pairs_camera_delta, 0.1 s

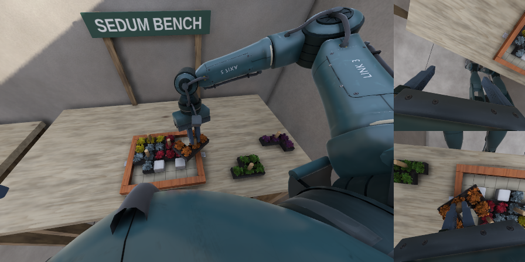R -8 31 479, 9 79 61, -89 33 -30, 13. L -435 131 235, 0 67 74, 94 -25 23, 110. Base. Head -20 48. Camera 1357, 0 -67 -74

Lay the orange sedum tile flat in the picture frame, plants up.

R: position x=-25 y=+28 z=-27 rotation rx=+0.0 ry=+12.7 rz=+14.1 grip=-13 | L: position x=+0 y=+0 z=+0 | head pan=+0.1 tilt=+0.0
